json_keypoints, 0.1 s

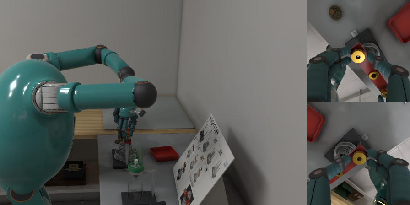R 354 -137 954, 0 0 -100, -80 -60 -1, 32, tips 0 -25 145, 12 24 146, -12 24 147. L 392 1 951, 0 1 -100, 62 -78 0, 31, tips 0 25 145, 12 -24 147, -12 -24 146. Base. Camera -222 -1668 1655, 39 86 -32, 92 -40 5
{"right": {"points": [353.6, -136.9, 1073.5, 374.8, -121.1, 953.7, 333.6, -152.3, 953.4], "thumb": [0.0, -24.9, 145.3], "index": [11.5, 23.8, 146.4], "middle": [-11.5, 23.9, 146.5]}, "left": {"points": [391.6, 0.4, 1071.0, 407.6, -19.0, 950.8, 375.8, 21.3, 951.1], "thumb": [0.0, 24.7, 144.9], "index": [11.5, -23.9, 146.5], "middle": [-11.5, -23.5, 146.4]}, "base": [0.0, 0.0, 0.000]}

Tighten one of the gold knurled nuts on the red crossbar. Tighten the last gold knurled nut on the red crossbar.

{"right": {"points": [353.7, -137.1, 1073.5, 370.0, -116.0, 953.7, 338.5, -157.3, 953.4], "thumb": [0.0, -25.0, 145.2], "index": [11.5, 24.4, 146.3], "middle": [-11.5, 24.0, 146.5]}, "left": {"points": [392.8, 0.9, 1071.0, 415.8, -9.2, 950.8, 369.2, 12.6, 951.1], "thumb": [0.0, 24.8, 144.9], "index": [11.5, -24.0, 146.5], "middle": [-11.5, -23.2, 146.3]}, "base": [0.2, 0.0, 0.000]}
